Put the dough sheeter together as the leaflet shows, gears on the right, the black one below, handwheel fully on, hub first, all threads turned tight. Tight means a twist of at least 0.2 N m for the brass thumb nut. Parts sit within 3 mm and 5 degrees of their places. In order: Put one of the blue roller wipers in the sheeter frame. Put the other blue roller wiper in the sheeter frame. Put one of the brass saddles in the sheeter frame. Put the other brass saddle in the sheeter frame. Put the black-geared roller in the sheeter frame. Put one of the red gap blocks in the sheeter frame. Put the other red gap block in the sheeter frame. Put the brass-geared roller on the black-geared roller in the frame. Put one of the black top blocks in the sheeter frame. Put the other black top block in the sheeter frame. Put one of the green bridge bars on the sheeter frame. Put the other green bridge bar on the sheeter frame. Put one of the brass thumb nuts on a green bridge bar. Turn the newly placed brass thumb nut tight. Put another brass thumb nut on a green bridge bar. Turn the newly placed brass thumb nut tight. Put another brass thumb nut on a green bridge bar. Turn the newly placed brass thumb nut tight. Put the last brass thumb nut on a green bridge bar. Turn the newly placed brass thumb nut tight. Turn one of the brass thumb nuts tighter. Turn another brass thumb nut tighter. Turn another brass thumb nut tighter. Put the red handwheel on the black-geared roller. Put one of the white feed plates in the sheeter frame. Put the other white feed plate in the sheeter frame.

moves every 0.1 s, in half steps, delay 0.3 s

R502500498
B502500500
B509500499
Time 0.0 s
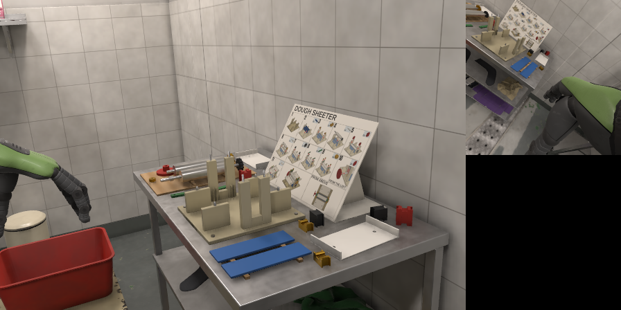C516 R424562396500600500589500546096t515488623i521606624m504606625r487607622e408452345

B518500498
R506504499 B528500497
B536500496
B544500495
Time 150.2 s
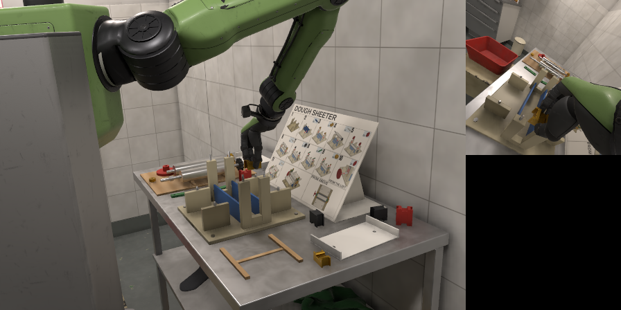C516 R509582517496600500460498592019t515530624i521564625m504564625r488559621e544478457

R495530507e502530498
R495514505
hold
hold
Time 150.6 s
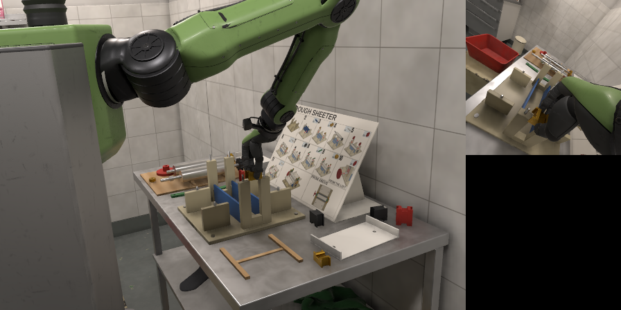C516 R509590517496600500460498592019t515530624i521564625m504564625r488559621e544485457

hold
hold
R497498505
R497488503e502488498
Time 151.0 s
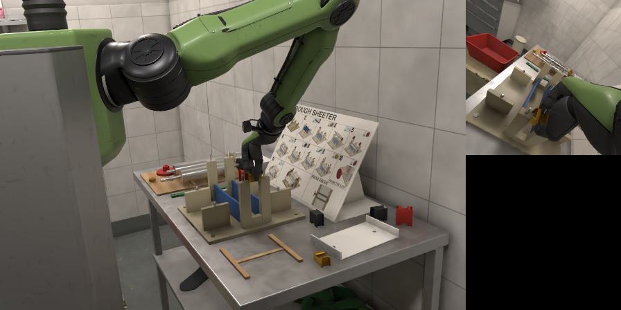C516 R509591517496600500460498592019t515531624i521564625m504565625r488559621e544487457

R497480503e502480498
R497484503e502484498
hold
hold
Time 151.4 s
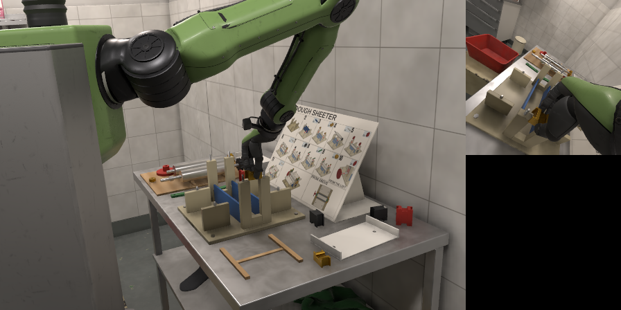C516 R509589517496600500460498592019t515530624i521563625m504565625r488559621e544485457

Rt502516495i499488496m500493497
hold
hold
R495500507501500496500
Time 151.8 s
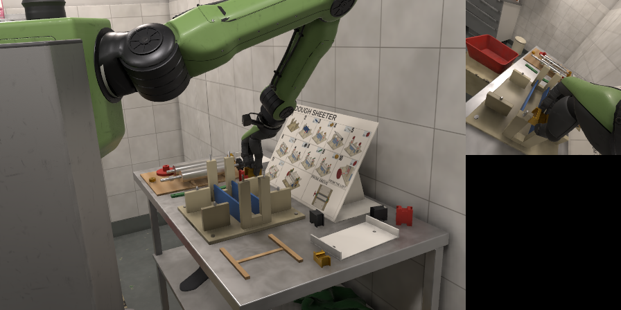C516 R509587517496600500460498592019t515530624i521563625m504564625r488559621e544483457

R496500509503502493500
hold
R495502507500500498500
hold
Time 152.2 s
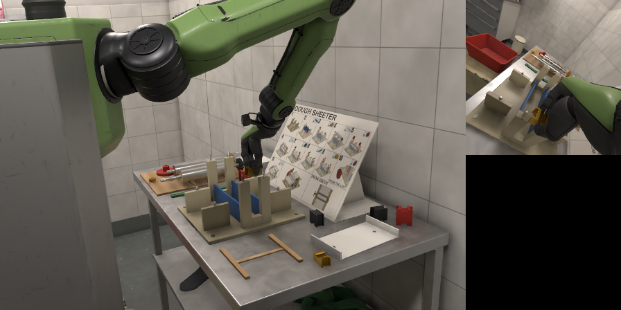C516 R509587517498600501460498592019t515530624i520563625m504564625r488559621e544482457

R497504505
hold
hold
R497504505
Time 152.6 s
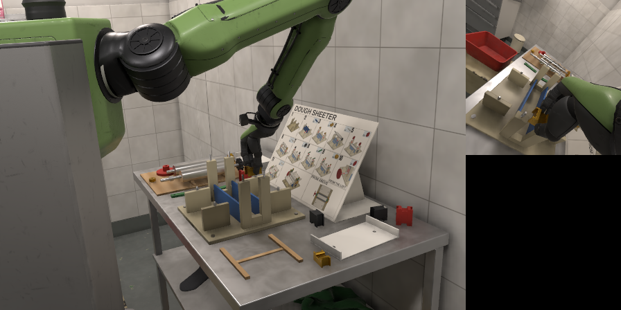C516 R509587518499600501460499592019t515530624i520563625m504564625r488559621e543481458

R499504504
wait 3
R497504503497500505500
R497504503495498507500
R497504503497498505500
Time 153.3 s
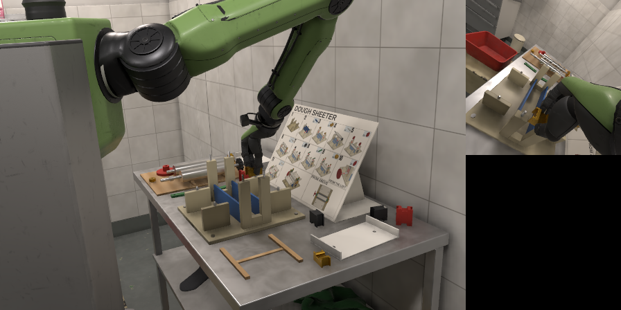C516 R509587518499600501460499592019t515530624i520563625m504564625r488559621e543482458

hold
hold
hold
R495510505e502512498
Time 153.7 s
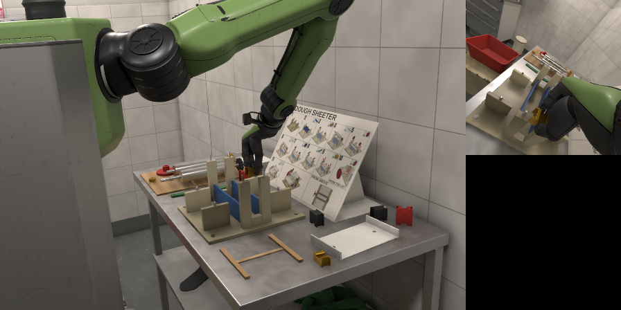C516 R509587517496600499460499592019t515530624i520563625m504564625r488559621e544482457

R495522505e502522498
R497526505e502526498
R497516507e502518498
hold
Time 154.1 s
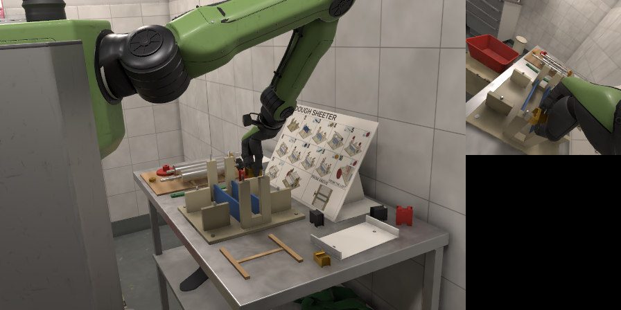C516 R509588517496600499460499591019t515530624i520563625m504564625r488559621e544483457

hold
hold
R497510503e503512495
R497524505e503526495
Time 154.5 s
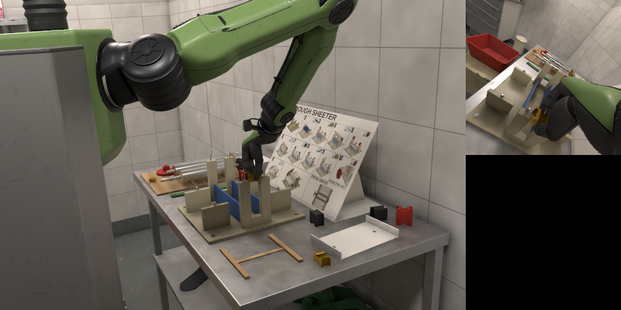C516 R509591517496600499460499591019t515530624i520563625m504564625r488559621e544486458

R497542505e502540498
R497554503r500498499e502548500
R497560503e502550500
R497558503e502550500
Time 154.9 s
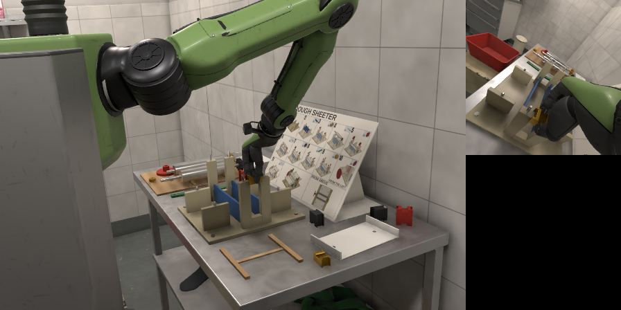C516 R509595518496600499460499591019t515530624i520563625m504564625r488561622e544490457

R497552503e503548497
R497538503e503544495
R497520503e503524495
Re502510498
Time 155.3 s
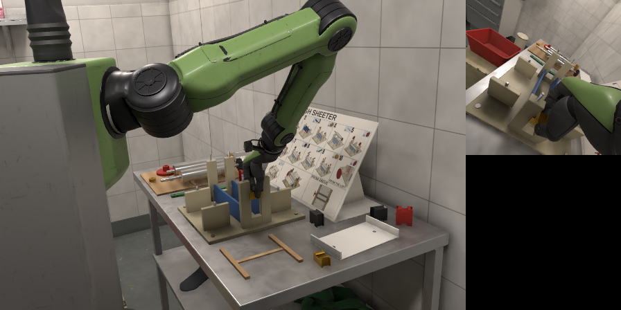C516 R509606517496600499459500591019t515530624i520563625m504564625r487561622e544501458

hold
R497504503
hold
Rt501512496i500491497m501496498r500497499
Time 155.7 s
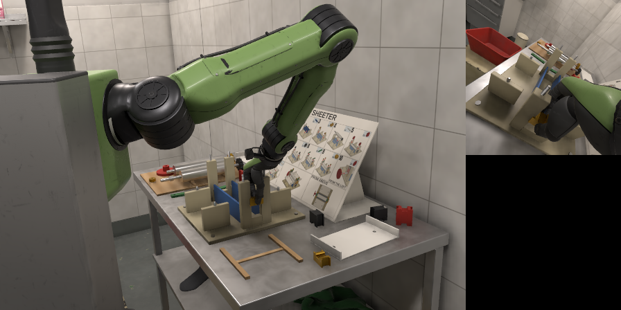C516 R509608518496600499459499591019t515530624i520563625m504564625r487561622e544503457

Rt500504499i500497499m500498499r500499500
Rt500499500i500501500m500501500r500501500
Rt500498500i500502500m500502500r500502500
Rt500497500i500503500m500503500r500503500
Rt500496500i500504500m500504500r500504500
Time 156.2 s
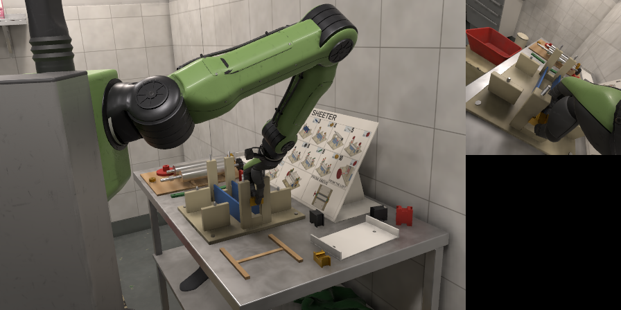C516 R509608518496600499459499591020t515529624i521564625m504565625r487562622e544503457

Rt500495500i500506500m500505500r500509500
Ri500504500r500507500
hold
hold
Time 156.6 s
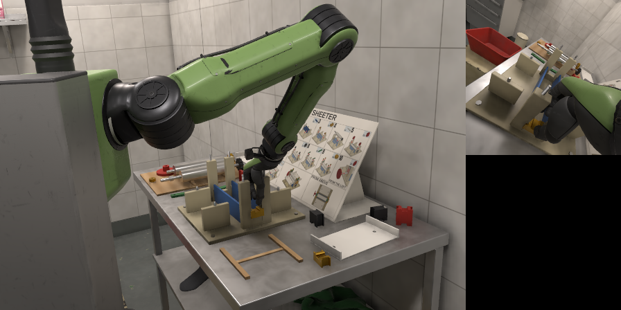C516 R509608517496600499460499591028t514526624i521568625m504569625r487566622e544503457

hold
R497504505
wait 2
R497500505
R497490505e502490498
R497474505e503474495
R497458503e503464495
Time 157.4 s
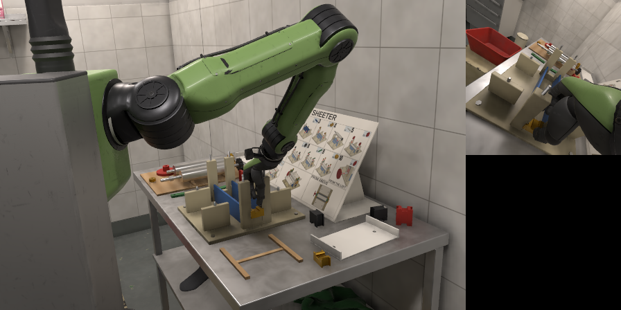C516 R509608517496600499460499592034t514523624i521571625m504572625r487572622e544503457

R497448503e503458493
R498448502e503458493
R500454500e503460495
R500456500e503462495
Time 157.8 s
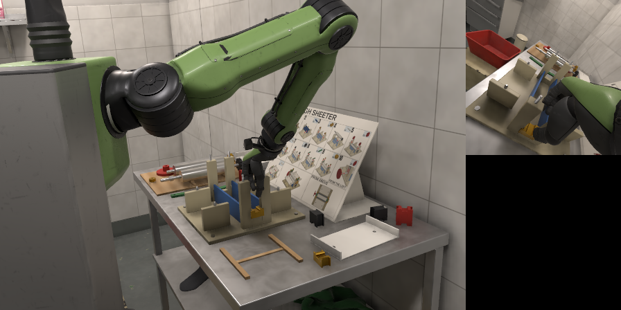C516 R509600518496600499460499591034t514523624i521571625m504572625r487572622e544497458

R500456500e503462497
R500458500e503460497
R498464500e503462497
R498478500e504474499
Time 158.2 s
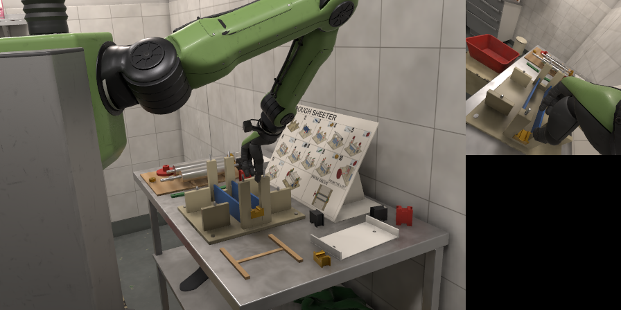C516 R509590518495600500459498591034t514523624i521571625m504572625r487572622e544487457

hold
hold
hold
hold
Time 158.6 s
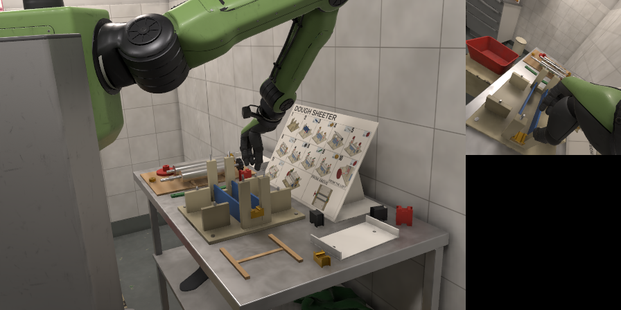C516 R509583517496600499460499591034t514523624i521571625m504572625r487572622e544478457

hold
R503494516506506499500t501501500i500499500r500499500
R514486528510516498500t501506499i500496499m500499500
R527484533514524499500t501501500i500499500m500500501
R538486533518528498500t500499500m500499500
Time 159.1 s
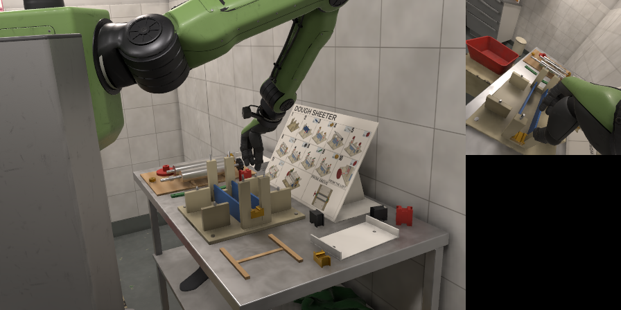C516 R509583517496600499460499592034t514523624i521571625m504572625r487572622e544478458

R546498523516532497500t500497501m500499500
R547512508514534497500
R543526493510534498500
R537534480508534500500
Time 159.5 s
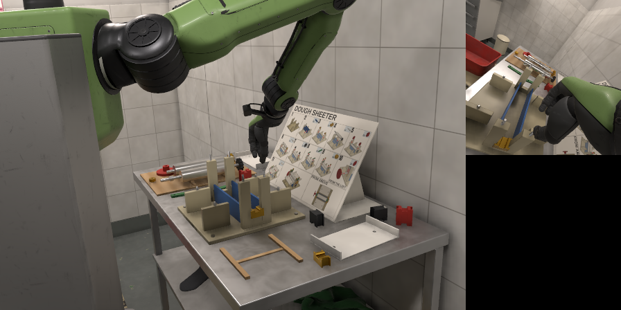C516 R516579524498599512478488597031t515525624i521570625m504571625r487571622e547482450

R528540467504536501500
R520542461503536503500
R514540458501534504500
R511538457501536504500
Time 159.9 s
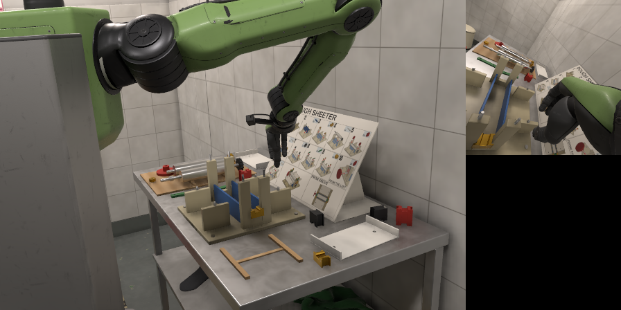C516 R525583522502598518500482598032t515523624i521570625m504570625r487571622e550491442

R511536457499536504500
R511536457497536505500
R513534456497536505500
R516532458497536505500
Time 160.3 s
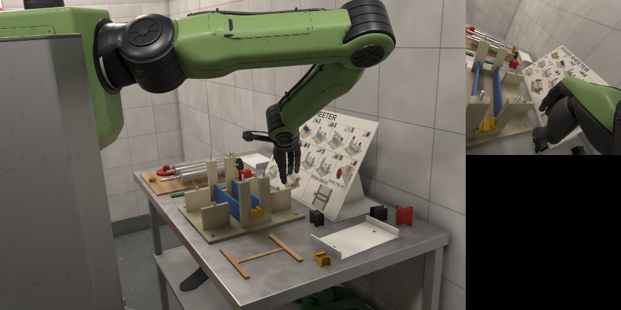C516 R530591512504598519527481594032t515523624i521570625m504570625r487571622e553505430

R515530456497534503500
R515530454496534501500
R514528452497536503500
R514526450497536503500
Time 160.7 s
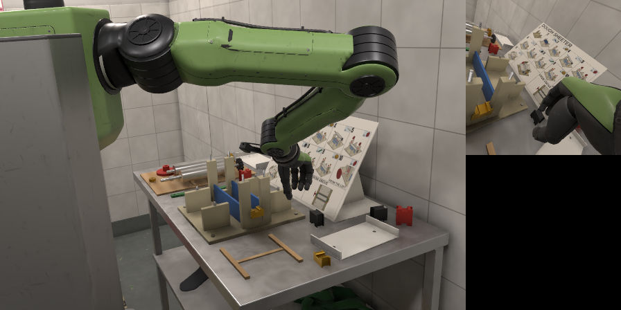C516 R534599500505599516556484582032t515523624i521570625m504570625r487571622e551516419

R513526448494536501500
R513524446496536499500
R515522446496536499500
R515520448497534497500
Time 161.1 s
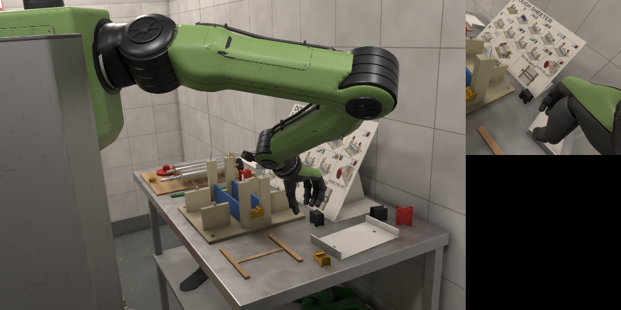C516 R537604489507599512574487566032t515523624i521570625m504570625r487571622e549521413

R515516456497530497500
R511512465497526497500
R509510474497520497500
R504506483499514496500
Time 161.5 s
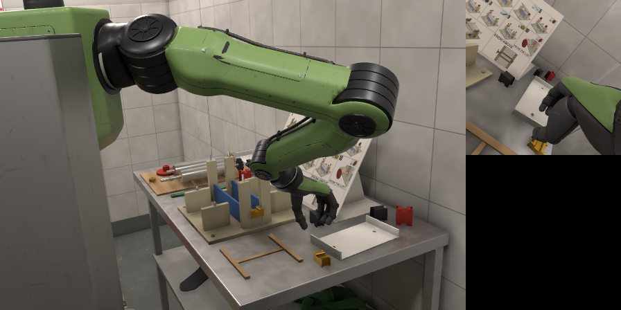C516 R542609475510599507590488542032t515523624i521570625m504570625r487571622e546527406

R502504491
R498504500500502500500
hold
hold
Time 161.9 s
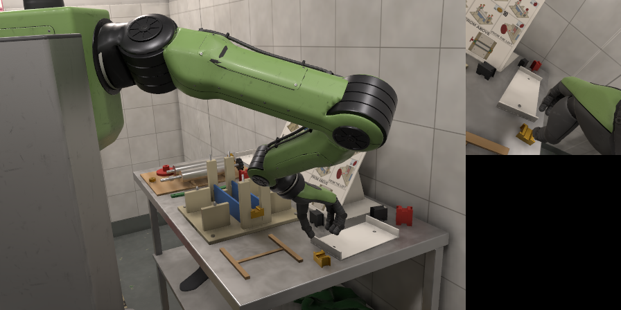C516 R544610470513599504594486530032t515523624i521570625m504570625r487571622e544530403

R497502503
hold
R497502503
R498502502
R498502500498500498500
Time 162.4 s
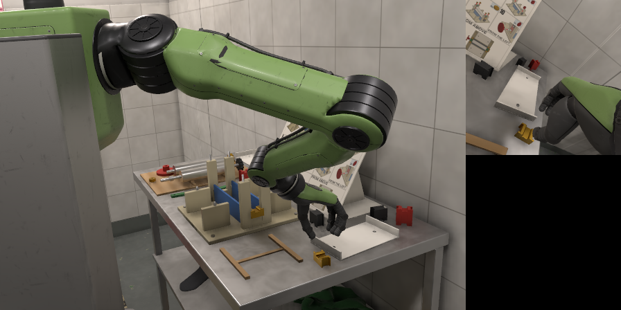C516 R544610469513599504595486529032t515523624i521570625m504570625r487571622e544530403

hold
hold
hold
hold
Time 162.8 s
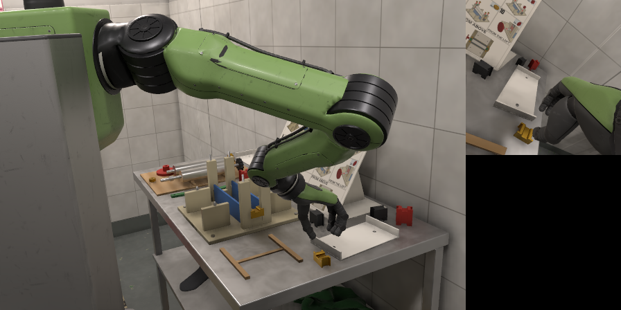C516 R544610469514599504595486529032t515523624i521570625m504570625r487571622e544530403

hold
R497500503
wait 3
R498508502
R498520502e505506505
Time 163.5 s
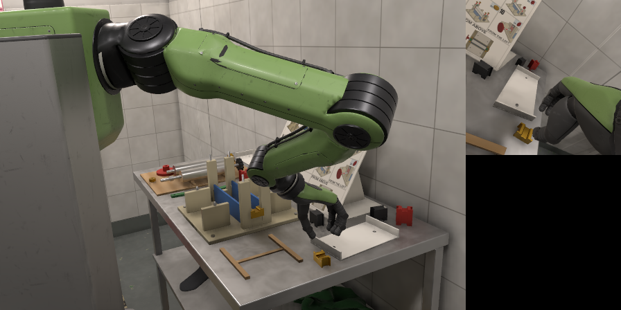C516 R544610469514599504594486529032t515523624i521570625m504570625r487571622e544529403

R497536503e506524507
R495550505e500544500
R497556505500500500500e494554493
R497554503e497550495
R495548503e502540502
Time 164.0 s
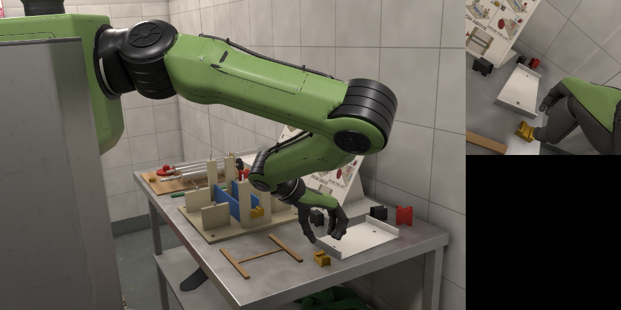C516 R544614469514599504594486529032t515523624i521570625m504570625r487571622e544533404

R495536503e511520514
R497518503e511504514
R497506503e505498505
hold
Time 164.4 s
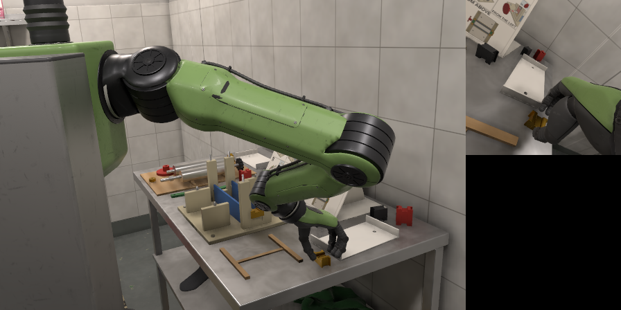C516 R544626469513599504595486529032t515523624i521570625m504570625r487571622e544545404

Rt500499500
hold
Rt500502500i500497500m500498500r500497500
Rt500504500i500495500m500495500r500494500
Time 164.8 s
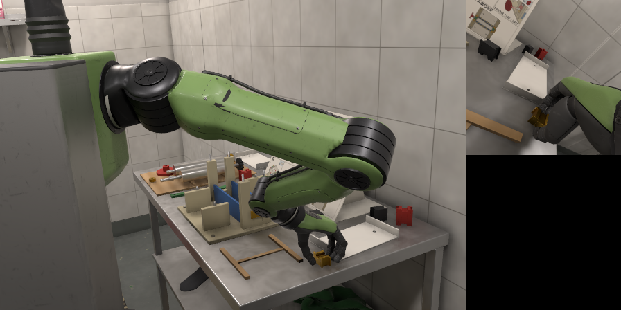C516 R544627469514599504594486530031t515524624i521570625m504570625r487571622e545546404

Ri500495500r500494500
Rt500504500i500495500m500495500r500494500
Rt500504500i500496500m500496500
Ri500499500
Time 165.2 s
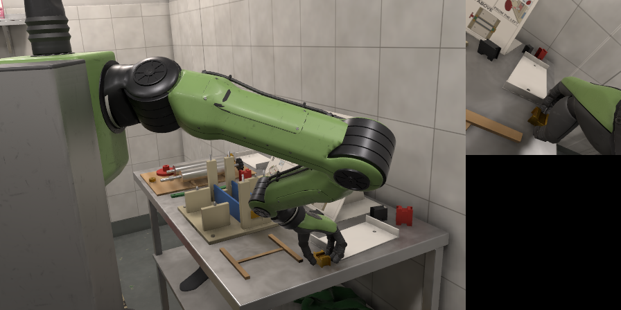C516 R544627469514599504595486529024t515527624i521566626m504566625r487566622e545546404

Rt500505499i500496499m500499500r500496500
Rt501513496i500492497m500498498
Rt501519494i500488496m500495498
Rm500495498
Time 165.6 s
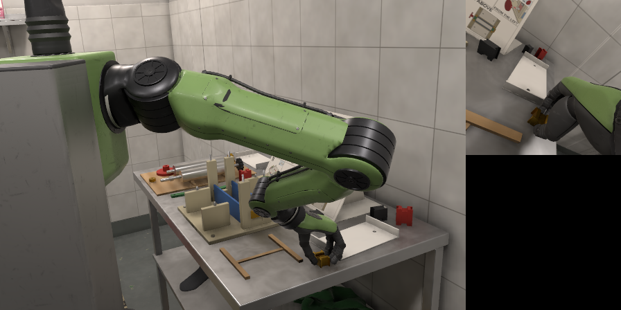C516 R544627469514599504594486529021t515528625i521564626m504564626r487562622e545546404

Rt502518494i499488496m500493498r500499500
Rt502518494
hold
hold
